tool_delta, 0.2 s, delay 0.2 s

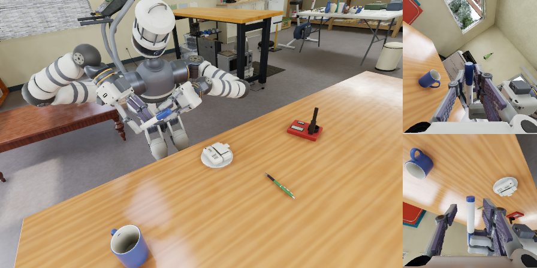R -215 321 522, 50 84 -24, 30 9 95, 54. L -133 288 515, -47 -6 -88, -45 -84 30, 19. Camera 1360, -6 59 81, 99 10 0

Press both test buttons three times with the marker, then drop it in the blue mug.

R500500504500500500500 L500500500500500500491
